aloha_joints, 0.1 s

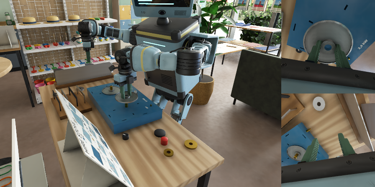R joints 115 84 -82 124 100 -102 76, 344 -402 215, 1 0 -100, -56 -83 -1, 50. L joints 114 25 -95 106 95 -87 -10, 426 72 144, 0 2 -100, -100 1 0, 34. Torso joints 477. Base. Camera 1009 751 614, -63 -62 -46, -70 71 0
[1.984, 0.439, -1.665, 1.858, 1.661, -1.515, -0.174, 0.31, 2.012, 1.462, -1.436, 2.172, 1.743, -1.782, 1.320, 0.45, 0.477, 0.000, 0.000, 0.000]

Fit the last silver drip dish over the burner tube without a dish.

[1.963, 0.411, -1.672, 1.864, 1.642, -1.499, -0.141, 0.00, 2.013, 1.462, -1.436, 2.173, 1.743, -1.782, 1.322, 0.45, 0.477, 0.000, 0.000, 0.000]
